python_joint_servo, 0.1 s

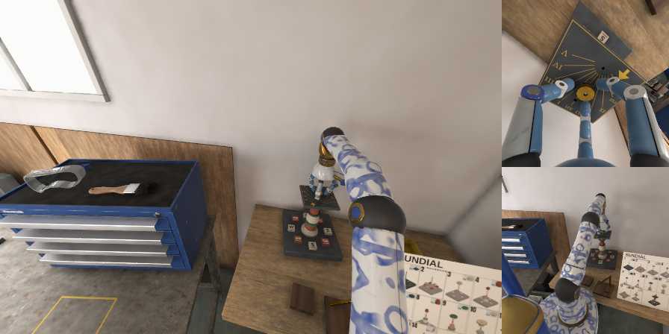R joints 7 47 25 45 -20 90 -93, 654 21 280, 2 -3 -100, -22 97 -3, 40, tips 0 -28 146, 24 14 146, -24 14 146. Torso joints 575. Base. Camera 27 172 771, 82 19 -53, 23 -97 0
arm.servo_j([0.126, 0.819, 0.438, 0.781, -0.348, 1.571, -1.616])
arm.gripper.move(0.040)
arm.move_thumb(0.000, -0.028, 0.146)
arm.move_index(0.024, 0.014, 0.146)
arm.move_middle(-0.024, 0.014, 0.146)
torso.move(0.575)
base.move(0.000, 0.000, 0.000)

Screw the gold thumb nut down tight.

arm.servo_j([0.163, 0.826, 0.520, 0.789, -0.397, 1.572, -2.090])
arm.gripper.move(0.032)
arm.move_thumb(0.000, -0.024, 0.146)
arm.move_index(0.020, 0.012, 0.146)
arm.move_middle(-0.021, 0.012, 0.146)
